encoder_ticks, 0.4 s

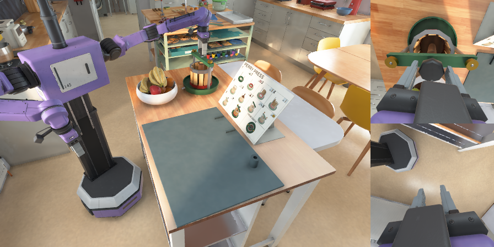R joints 119 59 57 119 -52 -87 -10, 441 -214 1033, 0 8 -100, 100 0 0, 38. L joints 154 83 43 55 -43 -137 77, 370 725 1169, 0 0 -100, 84 -54 0, 67. Torso joints 827. Base. Camera 1188 -368 1674, -51 58 -64, 75 66 -1
3404,2715,2700,3400,1451,1061,1930,38,3798,2995,2537,2676,1558,493,2928,67,827,0,0,2048

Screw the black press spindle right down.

3405,2715,2700,3400,1452,1061,1929,38,3842,2987,2476,2672,1566,506,3567,67,827,0,0,2048
